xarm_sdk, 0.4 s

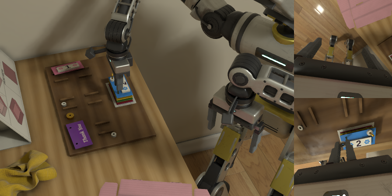R 298 -424 98, 0 0 -100, -53 -85 0, 15. L 401 49 268, 0 0 -100, 0 -100 0, 110. Base. Camera 1176 400 1159, -57 -46 -68, -63 77 1
right.set_servo_cartesian([297.9, -424.0, 97.7, -180.0, 0.0, -32.2])
right.set_gripper_position(118)
left.set_servo_cartesian([400.6, 49.2, 268.3, 180.0, 0.0, 0.1])
left.set_gripper_position(850)
base.move(0.0, 0.0, 0.0)

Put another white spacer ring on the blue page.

right.set_servo_cartesian([292.2, -433.8, 91.5, -180.0, 0.0, -32.2])
right.set_gripper_position(97)
